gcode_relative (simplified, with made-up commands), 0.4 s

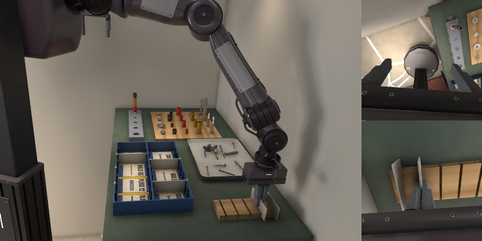R 15 -739 32, -1 1 -100, -39 92 1, 2. L 511 35 396, 0 0 -100, 0 -100 0, 110. Base. Camera -765 -666 571, 90 20 -37, 24 -97 6

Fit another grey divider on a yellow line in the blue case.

T1 G91 G1 X0.0 Y-0.1 Z6.6 A0.0 B0.0 C0.0 S0.0
